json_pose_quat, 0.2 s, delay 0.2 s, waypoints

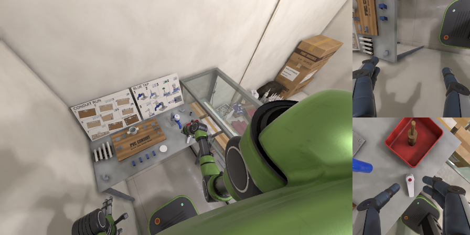R 493 -375 67, 16 -24 -96, -72 -69 6, 47, tips 0 -32 145, 12 31 146, -12 32 147. L 243 221 194, 43 0 -90, -90 0 -43, 126, tips 0 75 145, 12 -74 147, -12 -74 147. Camera 96 -36 983, 52 -29 -80, -48 -88 0
{"right": {"position": [0.493, -0.375, 0.067], "rotation": [0.081, 0.912, -0.384, 0.119], "gripper": 0.047, "thumb": [0.000, -0.032, 0.145], "index": [0.012, 0.031, 0.146], "middle": [-0.012, 0.032, 0.147]}, "left": {"position": [0.243, 0.221, 0.194], "rotation": [0.158, -0.689, 0.690, -0.156], "gripper": 0.126, "thumb": [0.000, 0.075, 0.145], "index": [0.012, -0.074, 0.147], "middle": [-0.012, -0.074, 0.147]}}

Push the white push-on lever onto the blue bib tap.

{"right": {"position": [0.494, -0.375, 0.058], "rotation": [0.081, 0.912, -0.385, 0.119], "gripper": 0.042, "thumb": [0.000, -0.028, 0.145], "index": [0.012, 0.028, 0.147], "middle": [-0.012, 0.027, 0.147]}, "left": {"position": [0.242, 0.221, 0.194]}}
